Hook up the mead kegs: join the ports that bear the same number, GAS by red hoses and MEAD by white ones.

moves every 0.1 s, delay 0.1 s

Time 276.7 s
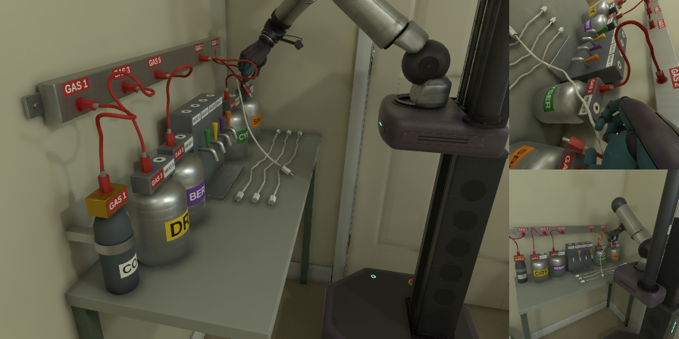C524 R497564586465589528448507415015t517526606i517568608m507544574r490540566l478539559e545483519

hold
hold
R501499500
hold
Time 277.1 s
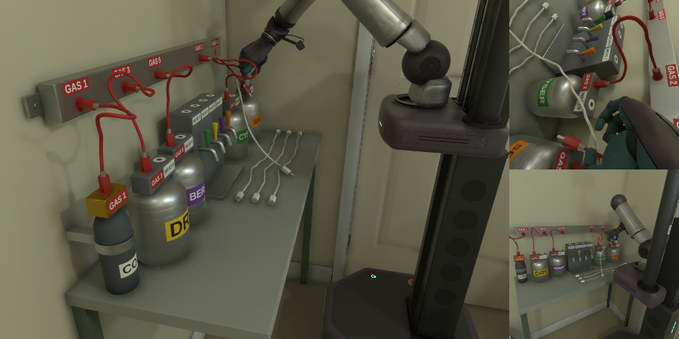C524 R496563586464586535442509419016t517526606i517569608m507544574r490540566l478539559e547479514

hold
R500507502500501500500t499498500i499501500
R499516504
R498524506
R496528507
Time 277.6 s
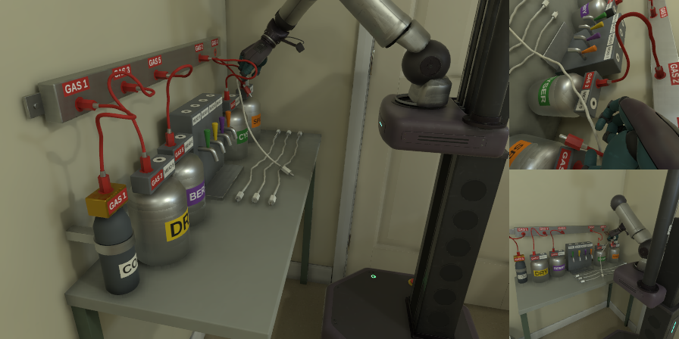C524 R496565587464587535442509419018t517524606i517569608m507544574r490540566l478539559e546480514

R495526507
R494522507
R495517506500500501500
R496512504
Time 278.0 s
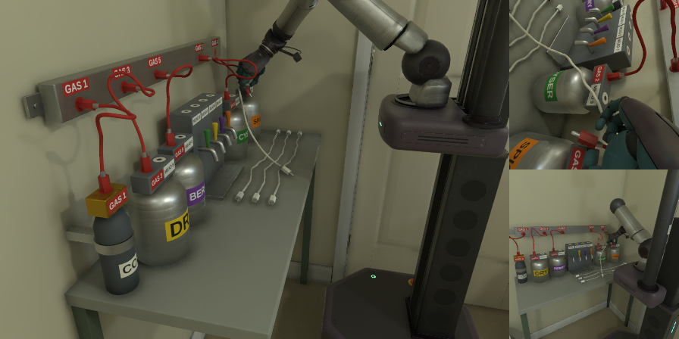C524 R494573589465587535442509419018t517524606i517569608m507544574r490540566l478539559e543485518

R498507503
Ri500501499
hold
hold
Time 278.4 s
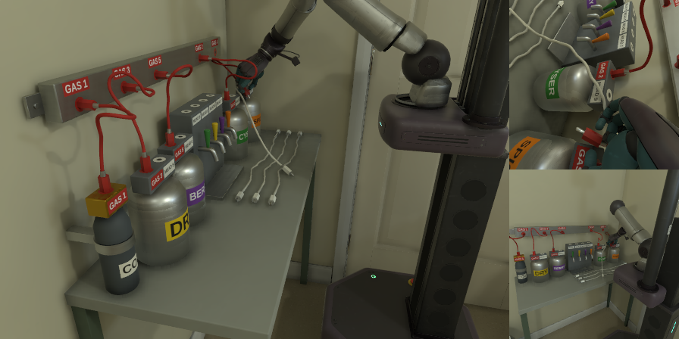C524 R493575590464586535442509419018t517524606i517570607m507544574r490540566l478539559e542487520

hold
Rt501505500i501496501
hold
R500500500501500500500i501495500
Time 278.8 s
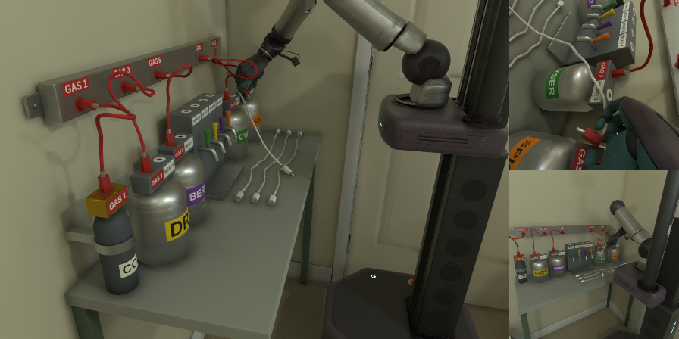C524 R493576590464586535442509419015t517526607i517568608m507544574r490540566l478539559e542487520

Ri500495500
Rt500501500i500495500
Rt500502500i500498500
Rt500503500i500501500
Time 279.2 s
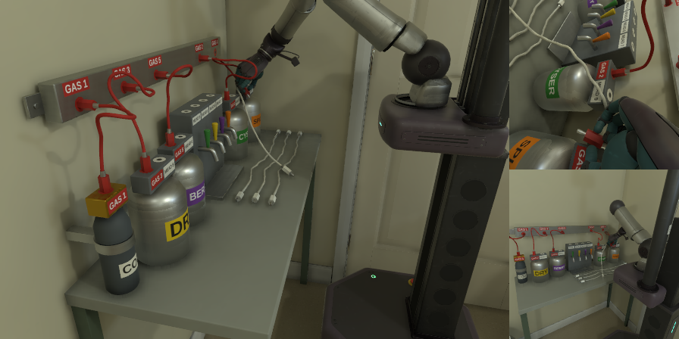C524 R493576590464586536442509419009t517529607i518563608m507544574r490540566l478539559e542487519

Rt500503500
Rt500503500
Rt500503500
R502496499t500503500e498501497
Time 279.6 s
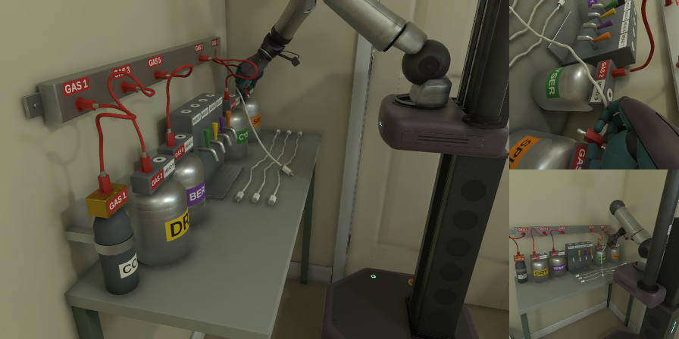C524 R493576590464586536442509419007t518533607i518565608m507544574r490540566l478539559e542487519

R502490498
R503482497t500501499
R505476496t500499498i500496498m500500499
R505475496t500502497i501494497m500500497r500500498l501501498
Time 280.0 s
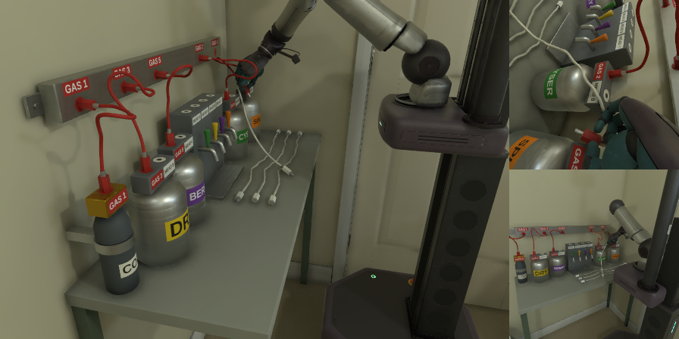C524 R493573590464586536442509419004t518535606i518565608m507544574r490540566l478539559e542486518

R504479497t500502500i501495500m499500500r500501500l501500500
R503486498i500497501m500500501r500500501l500500501
Rt500501502i500497502m500500502r500500501
Rt500501501i500496500
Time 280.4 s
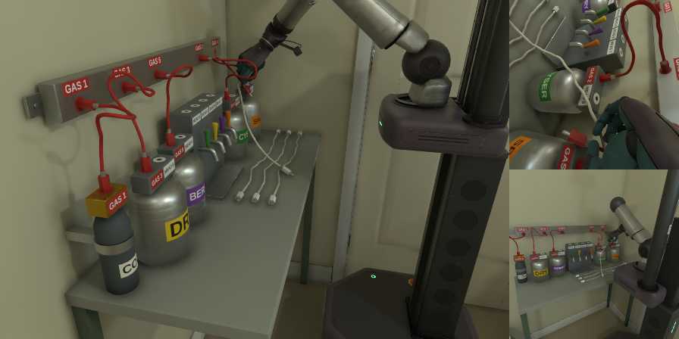C524 R494567589464586536442509419000t518536606i518559608m506544574r490540566l479539559e544483516

Rt500502500i501495500
Rt500503500i501495500
Ri501495500
Rt500494500i499508500
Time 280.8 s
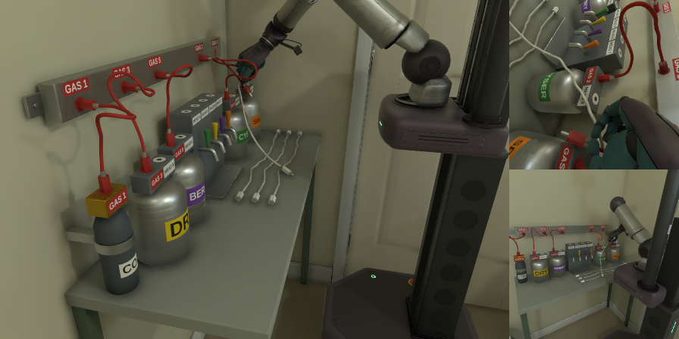C524 R494566588464586536442509419000t518539606i519553608m506544574r490540566l478539560e544482516

R502500500t499486500i498517499
R503500499501500501500t499486500
R504501498502500502500
R504501497502500503500i499503500
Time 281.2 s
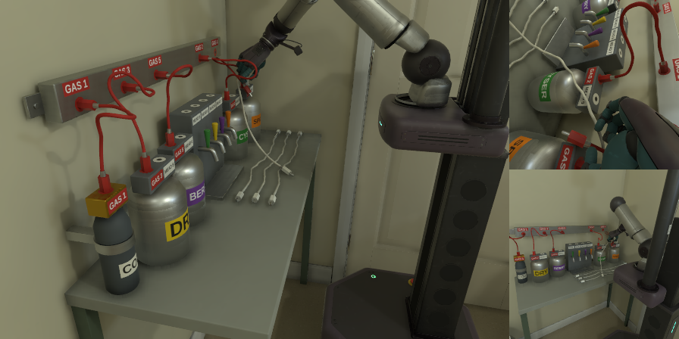C524 R495566588464586536442509419015t517526606i518568607m506544574r490540566l478539560e544482516

R505502497502500504500
R505502497502500504500
R505502497502500504500
R505502498502500504500
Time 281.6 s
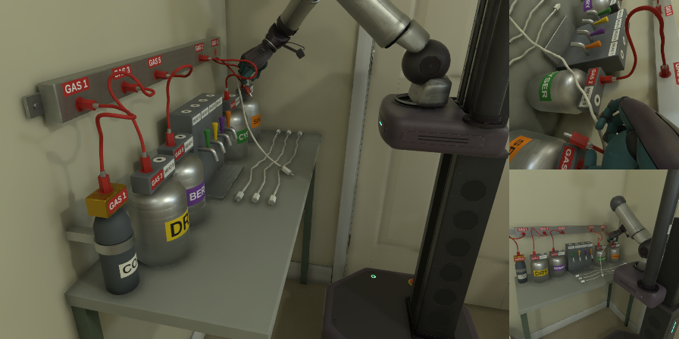C524 R496567588461583538441509420018t517524606i517570607m506544574r490540566l478539560e545481515

R503504499502499504500
R501507501502500503500
R497511504
R494514506501500501500
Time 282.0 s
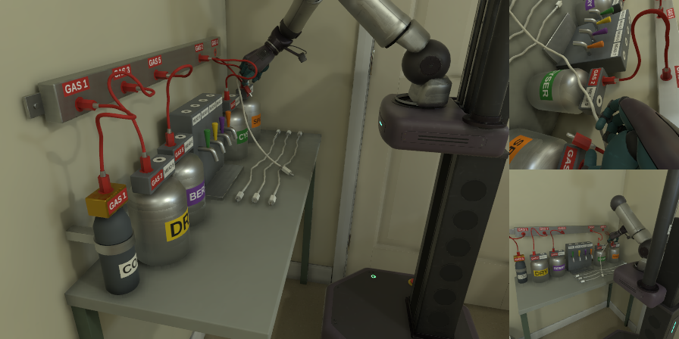C524 R496569587457581540441509420018t517524606i517570607m506544574r490540566l478539560e546481515

R493515507
R493514507
R495511506
R497508504
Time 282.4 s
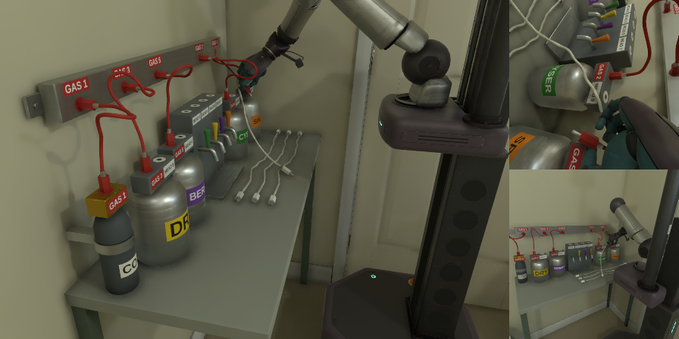C524 R494573589457581540441509420018t517524606i517570607m506544574r490540566l478539560e543484517

R498505502
R499503501
hold
hold
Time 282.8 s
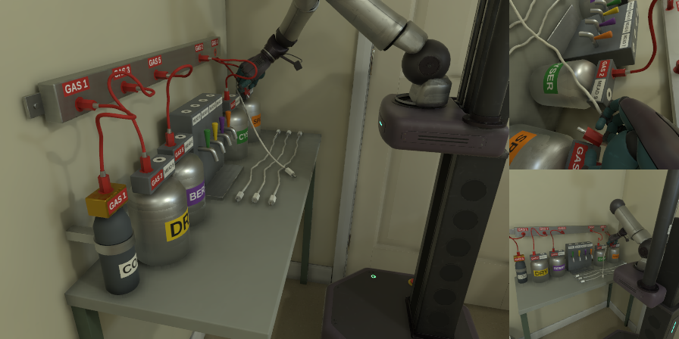C524 R493575590457581540441509420018t517524606i517570607m506544574r490540566l478539560e542486518

hold
hold
hold
hold
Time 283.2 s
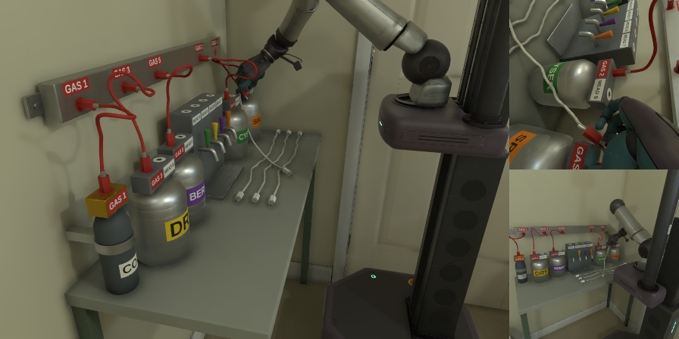C524 R493575590457581540441509420018t517524606i517570607m506544574r490540566l478539560e542486519

R501499500500501500500
R501499499501505499500
R500498498502510498500
R498498497503516497500
R497497496504520495500
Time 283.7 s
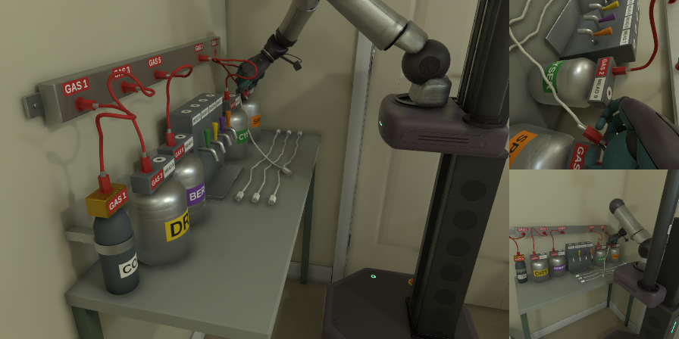C524 R493575590460581544437511423018t517524606i517570607m506544574r490540566l478539560e542485517

R498498496505523494500
R498497496506524494500
R498497496506524494500
R498497496506524495500
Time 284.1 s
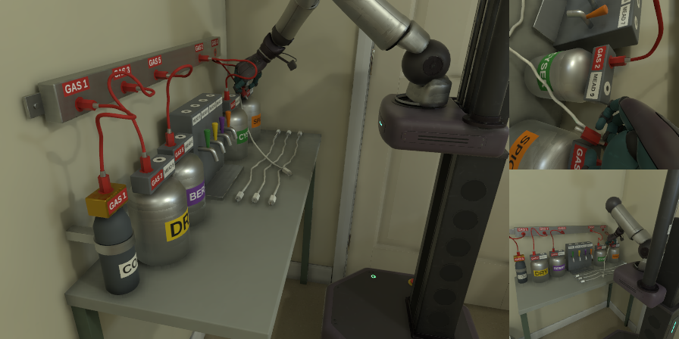C524 R492574590477580555421518441018t517524606i517570607m506544574r490540566l478539560e542483507

R498497496506524494500e496509461
R497498496505525494500
R497497496505525494500
R497497496506525495500
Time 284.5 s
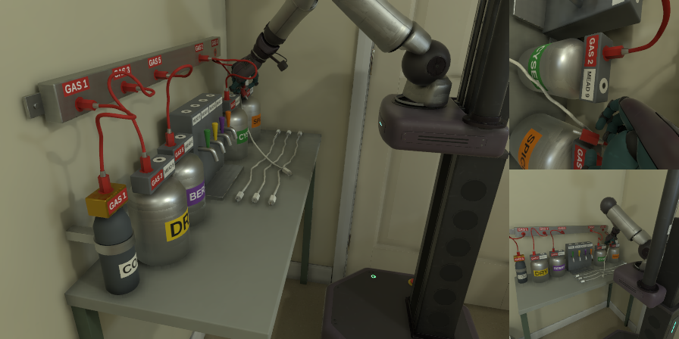C524 R492574589498578562411527464018t517524606i517570607m506544574r490540566l478539560e541485496

R497497497506523495500
R498499498505521495500
R499501501504517497500
R501504504503512498500
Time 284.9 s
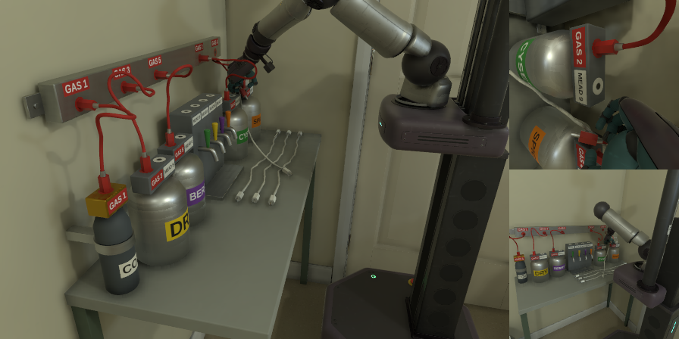C524 R492573588518574565406533488018t517524606i517570607m506544574r490540566l478539560e538492485

R503507507
R504509509
R504508508
R503507507
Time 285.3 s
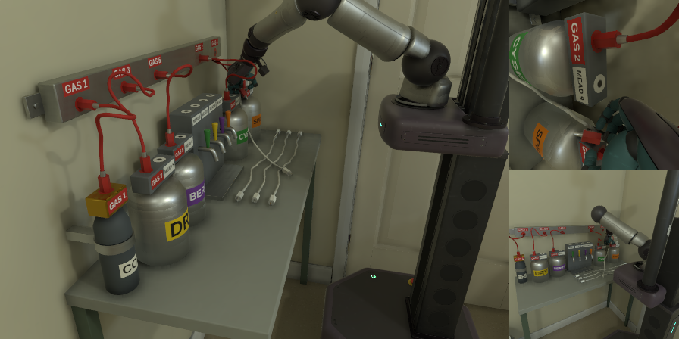C524 R493575590524572565406535496018t517524606i517570607m506544574r490540566l478539560e536497482

hold
hold
hold
Ri500500501
